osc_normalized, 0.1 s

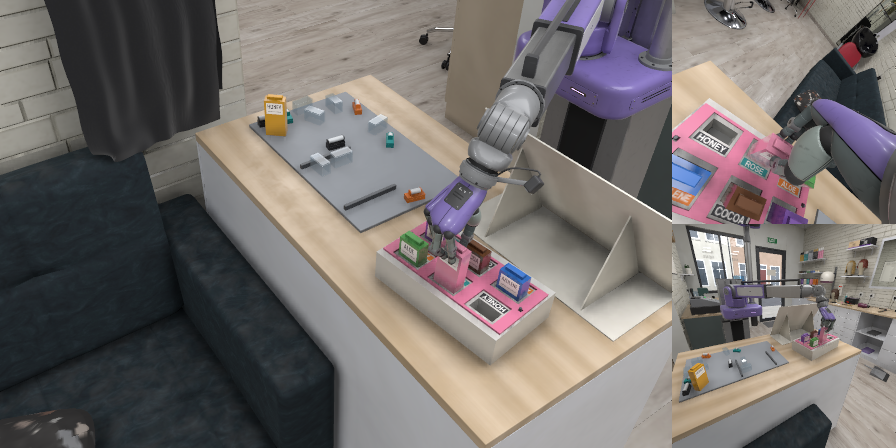R 765 353 1036, -13 -5 -99, 99 6 -13, 21, tips 14 26 122, 23 61 123, 6 62 123, -8 29 64, -17 31 57. Base. Camera 1453 959 1869, -44 -61 -65, -82 58 1

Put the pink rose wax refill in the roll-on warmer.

[0.000, -0.002, -0.001, 0.000, 0.000, 0.000, 0.88, 0.000, 0.000, 0.000, 0.000, 0.000, 0.000, 0.000, 0.000, 0.000, 0.000, 0.000, 0.000, 0.000, 0.000, 0.000, 0.000, 0.000, 0.000]
